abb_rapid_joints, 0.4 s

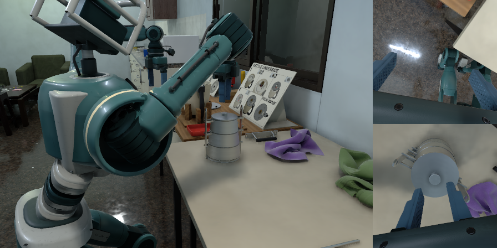R joints 129 3 -116 68 -46 87 117, 484 10 225, 0 0 -100, 88 47 0, 35. L joints -14 126 33 111 127 -90 36, 366 312 234, 0 0 -100, 0 -100 0, 110. Torso joints 255. Base. Camera -135 -745 455, 49 81 -32, 85 -52 -1
T_ROB_R: MoveAbsJ [128.8,2.7,-116.3,68.1,-45.7,86.6,116.5], vmax, fine, tool0;
T_ROB_R: g_MoveTo 35.2;
T_ROB_L: MoveAbsJ [-14.4,125.7,32.8,110.9,127.3,-90.1,35.9], vmax, fine, tool0;
T_ROB_L: g_MoveTo 110.0;
Set_torso [254.8];
Set_base [0.0,0.0,0.0];

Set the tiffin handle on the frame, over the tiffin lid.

T_ROB_R: MoveAbsJ [128.8,2.5,-116.2,67.7,-45.6,86.8,116.5], vmax, fine, tool0;
T_ROB_L: MoveAbsJ [-14.4,125.6,32.8,110.9,127.2,-90.1,35.8], vmax, fine, tool0;
Set_base [0.1,0.6,0.0];
